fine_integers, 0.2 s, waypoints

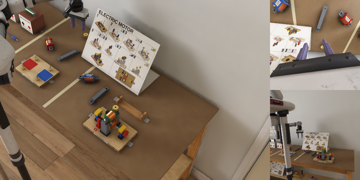R 791 97 997, 0 0 -100, -30 95 0, 48. Base. Camera -206 -1012 2277, 52 37 -77, 63 -78 5
79079,9731,99677,4833,-30990,62,4795,0,0,0

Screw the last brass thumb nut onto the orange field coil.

87535,16316,99095,7165,-30574,23,4795,-8,-29,-1
